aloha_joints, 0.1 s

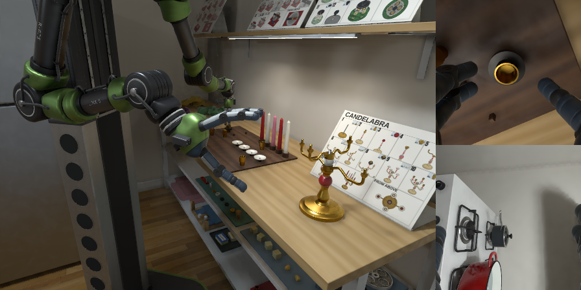R joints 10 -36 141 0 -63 0, 436 -284 343, 97 -18 -14, 14 -2 99, 126, tips 0 -75 146, 12 74 147, -12 74 147. L joints 81 26 55 -12 -42 -162, 164 815 81, 0 0 -100, -5 100 0, 62, tips 0 40 146, 12 -39 147, -12 -39 147. Torso joints 816. Base. Camera 504 -754 535, -23 90 -36, 97 25 0
[1.408, 0.450, 0.961, -0.201, -0.734, -2.824, 0.49, 0.000, 0.040, 0.146, 0.012, -0.039, 0.147, -0.012, -0.039, 0.147, 0.177, -0.630, 2.459, -0.006, -1.093, 0.005, 1.00, 0.000, -0.075, 0.146, 0.012, 0.074, 0.147, -0.012, 0.074, 0.147, 0.816, 0.000, 0.000, 0.000]

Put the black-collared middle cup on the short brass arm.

[1.406, 0.465, 0.898, -0.215, -0.687, -2.806, 0.49, 0.000, 0.040, 0.146, 0.012, -0.039, 0.147, -0.012, -0.039, 0.147, 0.177, -0.630, 2.459, -0.006, -1.094, 0.005, 1.00, 0.000, -0.075, 0.146, 0.012, 0.074, 0.147, -0.012, 0.074, 0.147, 0.816, 0.000, 0.000, 0.000]
